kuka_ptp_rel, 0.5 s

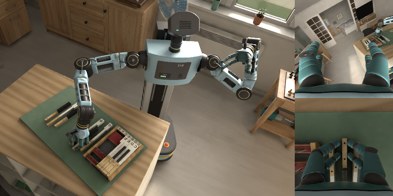R joints 38 82 -39 97 -114 79 -32, 483 -525 37, 26 -25 -93, -69 -72 0, 16, tips 19 -16 131, 19 16 131, -19 16 131, -19 -17 131. L joints 43 49 50 140 -69 97 -92, 279 257 440, 74 -67 -8, -63 -65 -42, 112, tips 19 66 131, 19 -66 131, -19 -66 131, -19 66 131. Torso joints 657. Base. Camera 1109 -341 1184, -63 14 -76, 8 99 12

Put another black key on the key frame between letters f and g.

R: PTP_REL {A1 -0.17, A2 -0.03, A3 -0.09, A4 -0.12, A5 -0.07, A6 -0.28, A7 -0.01}
R: GRIP(6.3)
R: SET_thumb({thumb_x 0.0, thumb_y 4.5, thumb_z 0.1})
R: SET_index({index_x 0.0, index_y -4.4, index_z 0.8})
R: SET_middle({middle_x 0.0, middle_y -4.2, middle_z -0.1})
R: SET_ring({ring_x 0.0, ring_y 5.3, ring_z 0.3})
